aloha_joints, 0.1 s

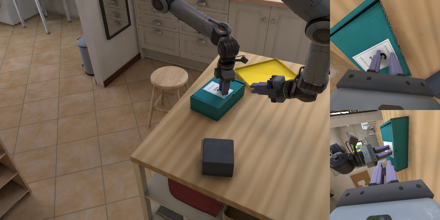R joints 50 26 -129 56 3 61 -59, 305 -95 155, -42 84 -34, 15 -31 -94, 13. L joints 6 14 -58 81 -39 -69 -97, 241 32 85, -1 3 -100, -20 -98 -3, 26. Torso joints 787. Base. Camera -375 -892 904, 26 72 -64, 92 -39 -7
[0.109, 0.252, -1.016, 1.410, -0.678, -1.212, -1.685, 0.28, 0.881, 0.451, -2.248, 0.982, 0.058, 1.067, -1.036, 0.14, 0.787, 0.000, 0.000, 0.000]

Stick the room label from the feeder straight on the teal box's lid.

[0.106, 0.253, -1.011, 1.417, -0.683, -1.216, -1.683, 0.28, 0.887, 0.457, -2.250, 0.992, 0.057, 1.066, -1.035, 0.14, 0.787, 0.000, 0.000, 0.000]
